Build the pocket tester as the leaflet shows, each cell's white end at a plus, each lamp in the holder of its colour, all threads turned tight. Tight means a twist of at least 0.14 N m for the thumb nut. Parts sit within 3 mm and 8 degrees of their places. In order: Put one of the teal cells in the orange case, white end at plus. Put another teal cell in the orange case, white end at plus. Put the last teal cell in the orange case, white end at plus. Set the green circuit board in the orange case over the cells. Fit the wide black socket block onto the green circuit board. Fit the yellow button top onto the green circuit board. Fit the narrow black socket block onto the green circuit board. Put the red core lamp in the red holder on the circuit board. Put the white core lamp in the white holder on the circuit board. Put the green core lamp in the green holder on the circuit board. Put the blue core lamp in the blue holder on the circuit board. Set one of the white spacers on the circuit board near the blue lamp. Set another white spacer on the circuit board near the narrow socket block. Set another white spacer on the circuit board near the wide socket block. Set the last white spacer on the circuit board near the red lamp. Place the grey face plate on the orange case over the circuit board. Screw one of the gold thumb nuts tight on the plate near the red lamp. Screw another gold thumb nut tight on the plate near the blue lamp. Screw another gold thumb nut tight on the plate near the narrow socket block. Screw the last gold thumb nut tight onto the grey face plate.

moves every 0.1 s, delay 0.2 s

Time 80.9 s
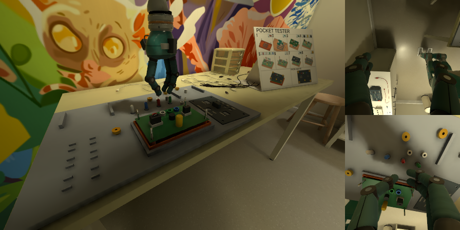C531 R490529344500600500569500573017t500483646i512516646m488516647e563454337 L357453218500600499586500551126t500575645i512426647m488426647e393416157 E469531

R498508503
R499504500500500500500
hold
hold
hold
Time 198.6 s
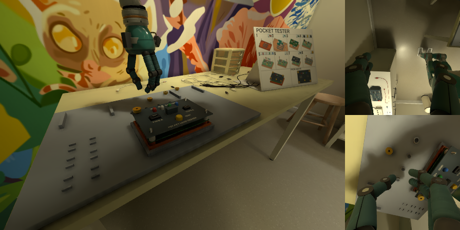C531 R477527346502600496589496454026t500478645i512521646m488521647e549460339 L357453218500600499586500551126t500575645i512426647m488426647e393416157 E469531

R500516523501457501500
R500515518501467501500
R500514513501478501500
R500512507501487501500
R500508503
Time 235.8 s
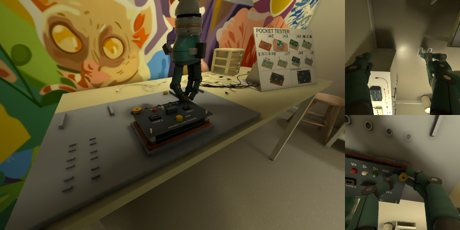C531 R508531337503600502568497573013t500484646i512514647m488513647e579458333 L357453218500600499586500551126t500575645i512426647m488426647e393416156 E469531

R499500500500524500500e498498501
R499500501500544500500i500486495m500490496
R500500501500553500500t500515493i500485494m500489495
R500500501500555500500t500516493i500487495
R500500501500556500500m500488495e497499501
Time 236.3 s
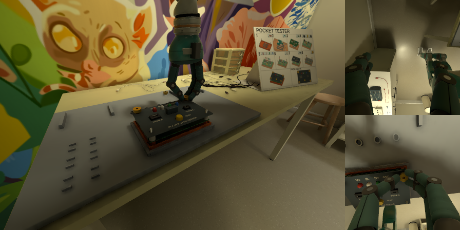C531 R507531337504600500596496526008t500487644i512512646m488511646e578458333 L357453218501600499586500551126t500575645i512426647m488426647e393416157 E469531

R500500500500556500500t500517492i500487495
R500500500500555500500
R501500500499555500500t500519491i500485494m500486494
R501500500499556500500t500521490i500484493m500484493
R501500500500554500500t500521489i500485493e504498498
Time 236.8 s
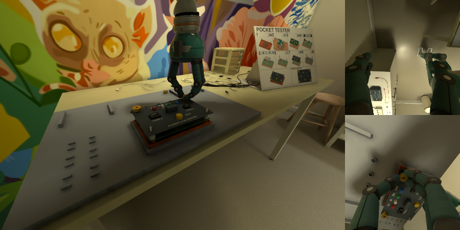C532 R511534333504600497577495436007t500487645i512511646m488511646e582462329 L360456214500600499586500551126t500575645i512426647m488426647e396420153 E469531

R500500499500547500500
R500500499500540500500
R500500499500533500500
R500500499500526500500
R500500499500515500500
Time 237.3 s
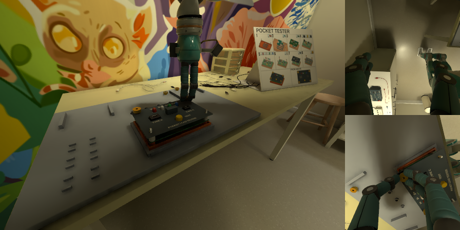C531 R508531338501600495499495400007t500487645i512510646m488512646e580458333 L357453218500600499586500551126t500575645i512426647m488426647e393416156 E469531

Ri500487494m500483492
hold
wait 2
Rt500511495i500494497m500490496
Rt500500501i500499500m500499500
Rt500499500i500502500m500501500
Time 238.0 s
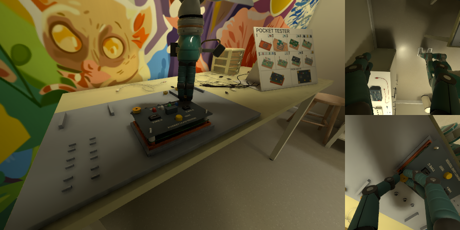C531 R508531338500600496481496402007t500487645i512509645m488513646e581459332 L357453218500600499586500551126t500575645i512426647m488426647e393416156 E469531

Rt500498500i500503500m500503500
R499500500500500500500t500497499i500505500m500504500
Rt500496500i500507501m500505500
Rt500495500i500508501m500503500
Rt500498500i500507501
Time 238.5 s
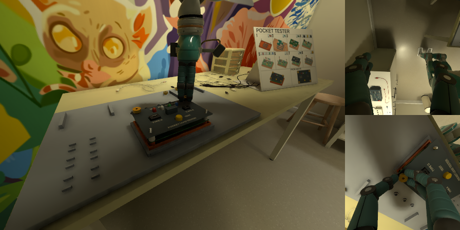C531 R508531337500600495481496402015t500482645i512513645m488517647e581459332 L357453218500600499586500551126t500575645i512426647m488426647e393416157 E469531

R500498500i500503500
R500495501i500501500
R500491503500497500500t500499500i500501500m500502500
R499487507500491500500
R499486516500483500500
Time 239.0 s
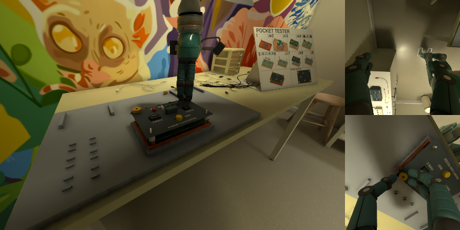C531 R508529338500600496483496402023t500479645i512520646m488519647e581458332 L357453218500600499586500551126t500575645i512426647m488426647e393416157 E469531

R498488526500473501500t500499500
R497493531500465501500e489498504
R496497535500462500500e487499505
R496500536500460501500
R496503536501460501500
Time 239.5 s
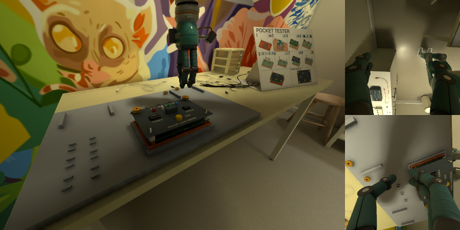C531 R507524350501600495528495404025t500478645i512521646m488521647e578456333 L357453218500600499586500551126t500575645i512426647m488426647e393416157 E469531

R497507535501460501500
R497508535501460501500
R497510535502461501500
R496511535502461501500
R497514534501462501500
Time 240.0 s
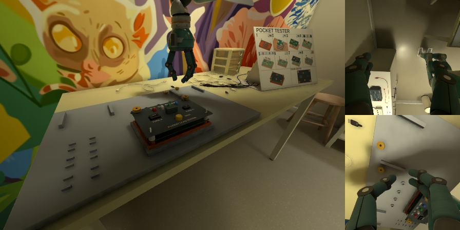C531 R505527372502600496590497456026t500478645i512521646m488521647e567461337 L357452218500600499586500551126t500575645i512426647m488426647e393416157 E469531

R497516532501464501500
R497516526502471501500
R498514517502480501500
R500512510501488500500
R500509505501494500500
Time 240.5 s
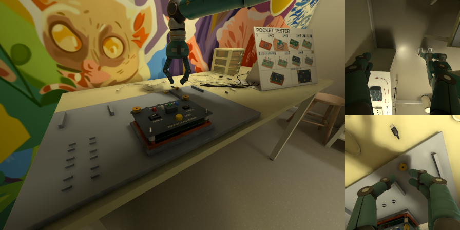C531 R503534387501600498599499510026t500478645i512521646m488521647e558465338 L357452218500600499586500551126t500575645i512426647m488426647e393416157 E469531

R499506502
hold
hold
hold
R500501500500499501500
R499503500
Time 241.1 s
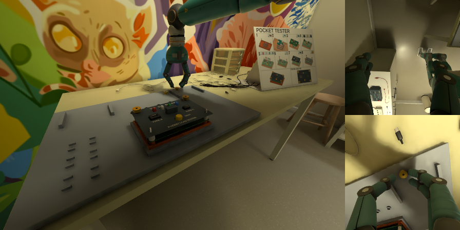C531 R503538389501600499598499518026t500478645i512521646m488521647e555468338 L357452218500600499586500551126t500575645i512426647m488426647e393416157 E469531

R499505500
R500506500
R500506500
R500505500
R500504500
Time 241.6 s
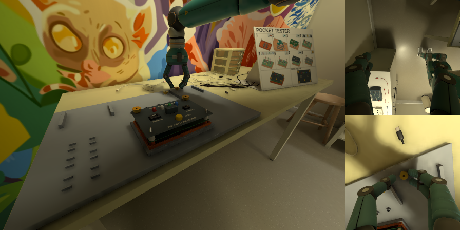C531 R503540389500600499598500519026t500478645i512521646m488521647e555469338 L357452218500600499586500551126t500575645i512426647m488426647e393416157 E469531

Rt500504500i500496500m500495500
hold
Rt500504500i500495500m500495500
Rt500504500i500495500m500495500
Rt500504500i500495500m500495500
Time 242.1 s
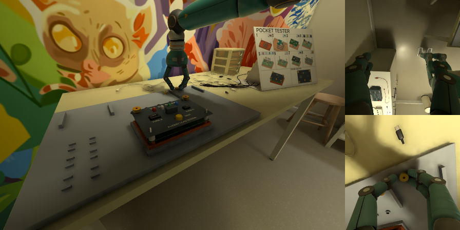C531 R503541389500600499598500519019t500481645i512518646m488517647e555469338 L357452218500600499586500551126t500575645i512426647m488426647e393416157 E469531

Rt500504500i500495500m500495500
Rt500502500i500495500m500494500
Ri500499499m500498499
Rt500506498i500496498m500495498
Rt500510496i500494497m500493497
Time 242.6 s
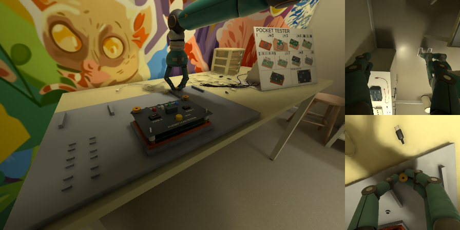C531 R503541389500600499598500519011t500484646i512513647m488512648e555469338 L357452218500600499586500551126t500575645i512426647m488426647e393416157 E469531

Rt500511495i500493497m500492496
R501498500t500511495i500492497m500491496
R501496500t500510496
R500491499500498500500
R501487495500494500500
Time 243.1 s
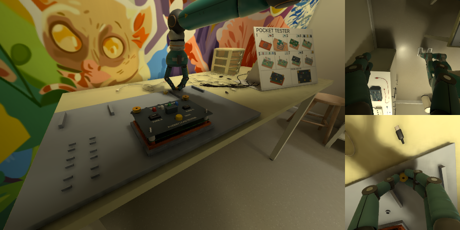C531 R503541389500600499598500519008t500486645i512512646m488512646e555469338 L357452218500600499586500551126t500575645i512426647m488426647e393416157 E469531

R503482487500486501500
R505480478500477501500
R508481470500468500500
R509483465500462500500
R509486463500460501500e529485493
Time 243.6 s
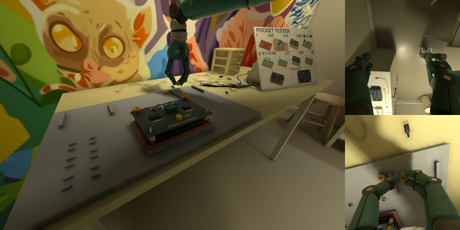C531 R504533383499600499592501539008t500486645i512512646m488512646e562465338 L357452218501600499586500551126t500575645i512426647m488426647e393416157 E469531

R509489462500459501500
R509491461500458500500
R509493461500458500500
R509494462500459500500
R509496462500459500500
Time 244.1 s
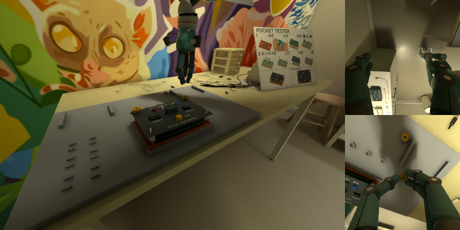C531 R509525360499600500531500595008t500486645i512512646m488512646e580457333 L357453218501600499586500551126t500575645i512426647m488426647e393416157 E469531

R509497462500458501500
R509497462500458501500
R509499461500459500500e514489492
R509500462500459500500e511491493
R509501463501460500500e509495494
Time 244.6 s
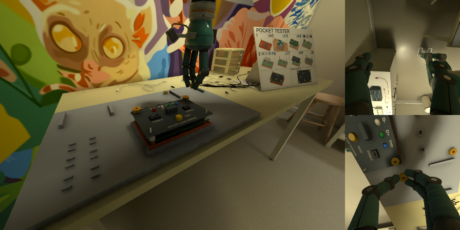C531 R514523339498600500453499588008t500486645i512512646m488512646e589452328 L357453218501600499586500551126t500575645i512426647m488426647e393416156 E469531

R509503464501462500500
R507503473500470500500
R505505481500479500500
R502506489500488500500
R501505495499494500500
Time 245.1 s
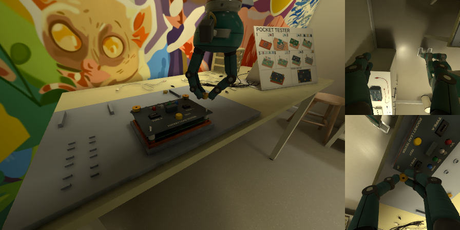C531 R521526319497600499408498539008t500486645i512512646m488512646e596452324 L360454215500600499585500552126t500575645i512426647m488426647e397418154 E469531

R500503498
hold
hold
R500502500502500499500
R499504500503500499500
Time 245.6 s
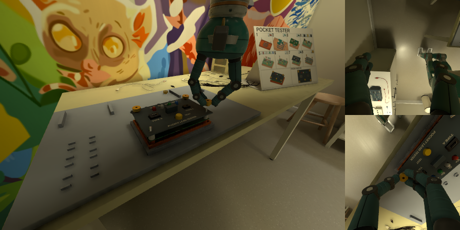C531 R522528316497600499405498531008t500486645i512512646m488512646e596453324 L360454215500600499585500552126t500575645i512426647m488426647e397418154 E469531

R499505500
R501504500
R501504500
R500504500
R500504500
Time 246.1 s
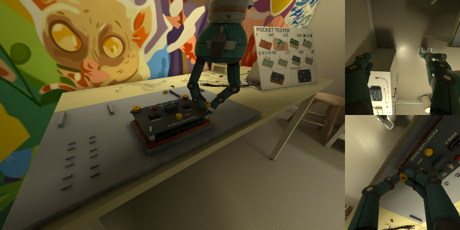C532 R523532314498600501405498532008t500486645i512512646m488512646e596457321 L360456214500600499586500551126t500575645i512426647m488426647e396420153 E469531

R500503500
hold
hold
hold
R500500500500524500500
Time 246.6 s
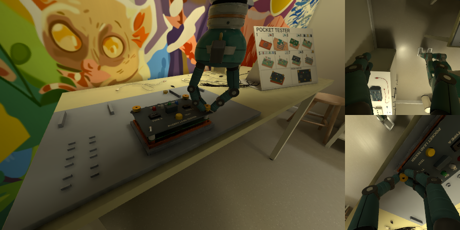C532 R523533314498600501405498532008t500486645i512512646m488512646e596458321 L360456214500600499586500551126t500575645i512426647m488426647e396420153 E469531

R499500499500549500500
R499501499500557500500e494502503
R499501500500558500500
R499500500500558500500
R499500500500558500500
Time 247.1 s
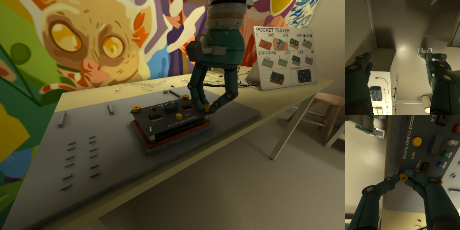C531 R522531316500600502447498585008t500486645i512512646m488512646e593456326 L360454215500600499585500552126t500575645i512426647m488426647e397418154 E469531

R499501500500558500500
R499501501500557500500e496502502
R499500501500557500500
R499500501500558500500
R500501501500558500500
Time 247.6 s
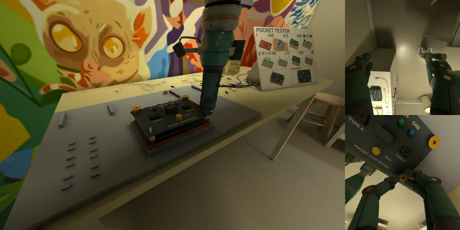C531 R518530318503600501551497586008t500486645i512512646m488512646e589457329 L357452218500600499586500551126t500575645i512426647m488426647e393416157 E469531

R500501501500558500500e500500500
R500500501500558500500
R500500501500558500500
R501501501500557500500
R501501501500557500500e503498498
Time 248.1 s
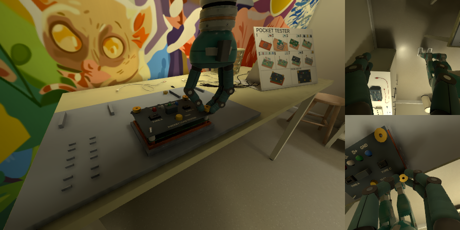C531 R518530319504600498600496492008t500486645i512512646m488512646e589458328 L357453218501600499586500551126t500575645i512426647m488426647e393416157 E469531

R501501501500558500500
R501500501500558500500
R501500500500558500500
R501501500500558500500
R501501500500557500500e503495498
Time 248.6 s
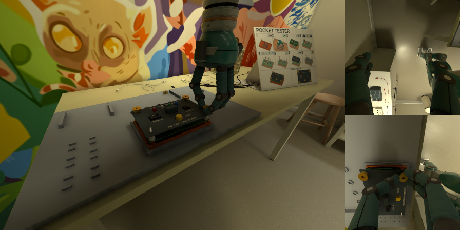C531 R518530319501600496548496413008t500486645i512512646m488512646e591457327 L357452218500600499586500551126t500575645i512426647m488426647e393416157 E469531

R501500500500557500500
R501501500500558500500
R501501500500554500500t500508497i500494498m500494498
R501500500500533500500t500503499i500498499m500498499
R500500500500512500500t500499500i500501500m500501500
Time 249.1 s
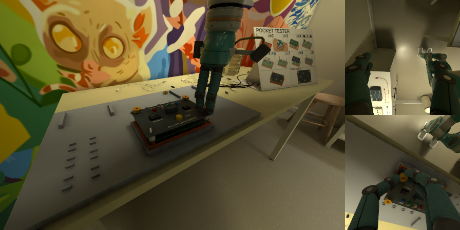C531 R519530319498600498436497424008t500486645i512512646m488512646e593457326 L357453218500600499586500551126t500575645i512426647m488426647e393416157 E469531

R500500500t500498500i500502500m500502500
Rt500497500i500503500m500503500
Rt500496500i500504500m500504500
Ri500504500
Rm500503500
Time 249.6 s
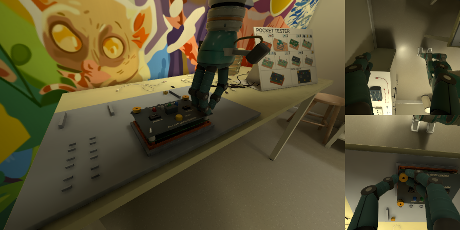C531 R519530319498600499422498438014t500483645i512515646m488515647e593457326 L357453218500600499586500551126t500575645i512426647m488426647e393416157 E469531

Ri500502500
Rt500499500m500502500
R500500500500496500500i500501500
R499499500500475500500
R499499501500453500500
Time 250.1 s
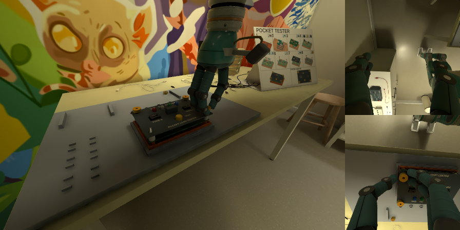C531 R519530319498600499423498436021t500480645i512518646m488519647e593457326 L357453218500600499586500551126t500575645i512426647m488426647e393416157 E469531

R499499501500443500500
R499499500499441499500e496499503
R499499500500441499500
R499500500500442500500
R499501499500442499500
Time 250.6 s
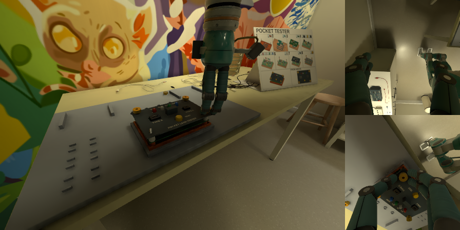C531 R518530319501600496515496401022t500480645i512519646m488519647e591457327 L357453218500600499586500552126t500575645i512426647m488426647e393416156 E469531

R499500499500441499500e495501504
R499499499500441500500
R499499499500441500500
R499499499500441500500
R500500499500442500500e498497501
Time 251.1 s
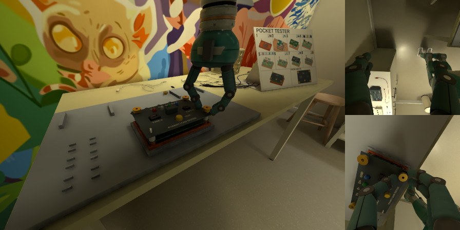C531 R518529319504600498591496460022t500480645i512519646m488519647e589458328 L357453218501600499586500551126t500575645i512426647m488426647e393416157 E469531

R500500499500442500500
R501500499501441500500
R501500499500441500500
R501500499500442500500
R501500499500442500500e502493498
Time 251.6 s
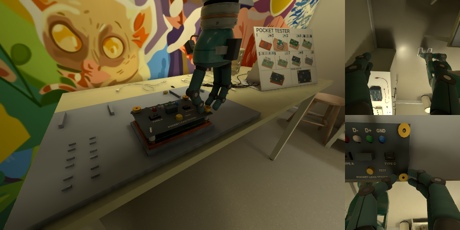C531 R518529318504600502576496565022t500480645i512519646m488519647e588457329 L357452218500600499586500551126t500575645i512426647m488426647e393416157 E469531

R501500500500441500500
R501499500500441500500
R502500500500442500500
R502501500500442499500
R501500501500441499500t500504500i500496500m500495500
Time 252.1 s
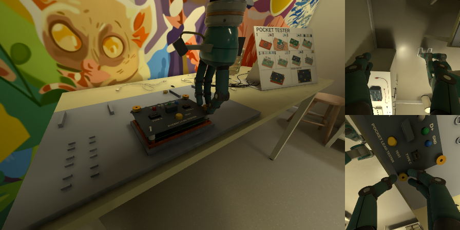C532 R522533314500600503475497597022t500480645i512519646m488519647e594459323 L360456214500600499586500551126t500575645i512426647m488426647e396420153 E469531

R500500501500441500500e503493498
R500501501500446500500t500504500i500496500m500494500 Le500498499
R500500501500466500500t500504500i500495500m500494500
R501500501500488500500t500499500m500499499
Rt500499500i500498500m500501500
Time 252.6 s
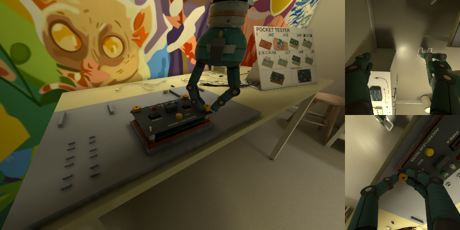C531 R522530317497600501403497524013t500484645i512514646m488513647e595453324 L360453215500600499585500552126t500575645i512426647m488426647e397417154 E469531

Rt500504499i500498499m500496499
R500500500500504500500t500508497i500495498m500493498
R500500499500523500500t500505498i500497498m500495498
R500500499500544500500t500505498i500496498m500495498
R499500499500553500500t500506498i500495498m500494498
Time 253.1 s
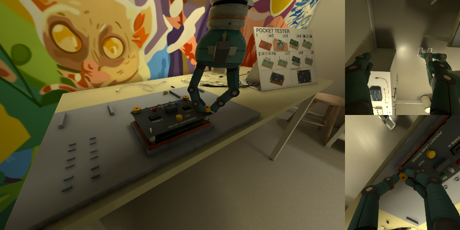C531 R519529318498600501407497537010t500485645i512513646m488513647e592453326 L357453218500600499586500551126t500575645i512426647m488426647e393416157 E469531

R499500499500554500500t500507498m500493498
R499500499500554500500t500508497i500494498m500492497
R499500499500554501500t500509497i500493498
R498500500500554501500t500509496m500491496
R498500500500554500500m500491497
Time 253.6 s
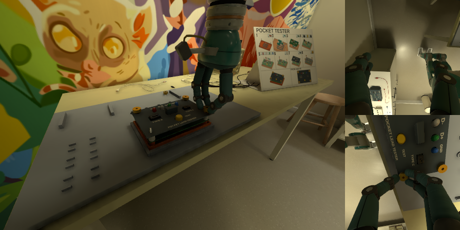C531 R519530318500600503483497599010t500486645i512513646m488512646e591455327 L357453218500600499586500551126t500575645i512426647m488426647e393416157 E469531

R499500500500555500500
R499500501500555500500e496502502
R499500501500554500500
R499500501500554500500
R499500501500554500500e499501501
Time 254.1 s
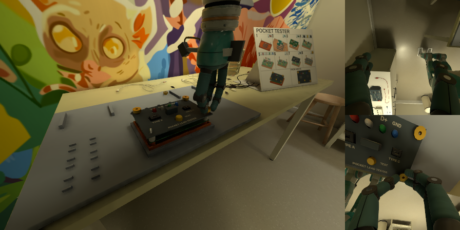C531 R518530318504600502576496565009t500486645i512512646m488512647e588458328 L357453218500600499586500551126t500575645i512426647m488426647e393416156 E469531

R500500501500554500500
R500500501501554500500
R500501502500555500500
R500500502500555500500e501498500
R501500501500554500500
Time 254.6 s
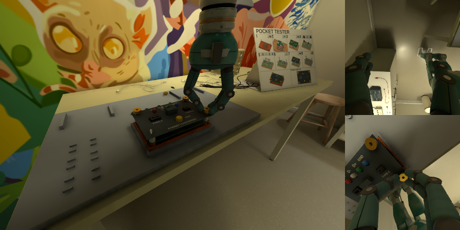C531 R518530319504600498594495467009t500486645i512512646m488512647e589460328 L357453218500600499586500551126t500575645i512426647m488426647e393416156 E469531

R501500501501554500500
R501500501501554500500
R501500501500554500500
R502500500500554500500e504495497
R502500500500555500500
